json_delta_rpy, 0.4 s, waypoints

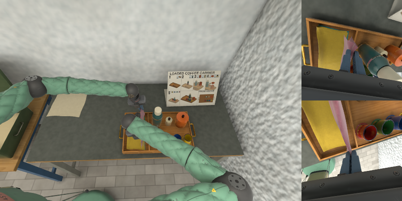R 574 -352 1001, 6 -25 -97, 24 -94 25, 2. L 777 -300 1001, 7 -25 -97, 24 -94 26, 8. Base. Camera 233 -463 1902, 57 10 -82, 22 -98 3

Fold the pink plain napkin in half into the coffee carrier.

{"right": {"position": {"x": -0.1, "y": 1.7, "z": 0.3}, "grip": 0.04}, "left": {"position": {"x": 0.0, "y": 1.7, "z": 0.1}}}
